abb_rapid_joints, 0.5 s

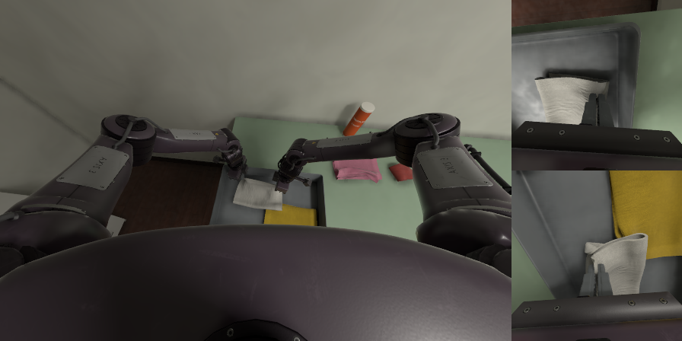R joints 74 27 -121 87 -45 -12 76, 424 -108 102, 3 9 -100, -96 29 0, 3. L joints 71 13 -120 64 -46 0 38, 487 71 81, 0 -10 -99, 96 -29 3, 2. Torso joints 931. Base. Head 0 62. Camera 122 0 842, 47 0 -89, 0 -100 0
T_ROB_R: MoveAbsJ [73.5,26.6,-121.0,87.1,-45.4,-11.9,75.7], vmax, fine, tool0;
T_ROB_R: g_MoveTo 3.1;
T_ROB_L: MoveAbsJ [70.8,13.2,-120.1,64.2,-46.3,0.3,37.7], vmax, fine, tool0;
T_ROB_L: g_MoveTo 2.4;
Set_torso [930.9];
Set_base [0.0,0.0,0.0];
Set_head [0.0,62.0];

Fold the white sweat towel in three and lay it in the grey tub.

T_ROB_R: MoveAbsJ [70.9,23.5,-122.0,79.5,-43.6,-9.6,70.9], vmax, fine, tool0;
T_ROB_R: g_MoveTo 0.1;
T_ROB_L: MoveAbsJ [66.5,9.5,-121.0,56.8,-42.4,-1.7,36.6], vmax, fine, tool0;
T_ROB_L: g_MoveTo 0.0;
Set_base [-0.2,0.2,0.0];
